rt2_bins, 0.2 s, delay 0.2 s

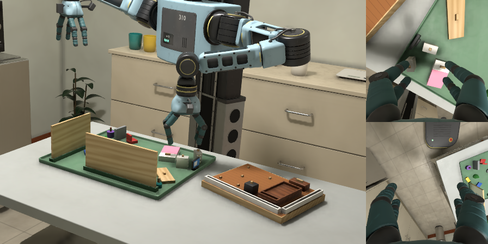R 432 -196 294, 0 0 -100, 0 100 0, 112, tips 19 -66 131, 19 66 131, -19 66 131, -19 -66 131. L 343 344 81, 0 2 -100, 85 -53 -1, 67, tips 19 42 131, 19 -42 131, -19 -42 131, -19 41 131. Base. Camera 1240 1401 577, -61 -73 -31, -78 63 6

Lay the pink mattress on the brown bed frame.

0 128 128 128 128 128 128 0 128 128 128 128 128 128 128 128 128 128 128 128 129 124 122 128 128 122 101 128 128 128 128 128 128 128 128 128 128 128 128 128 128 128
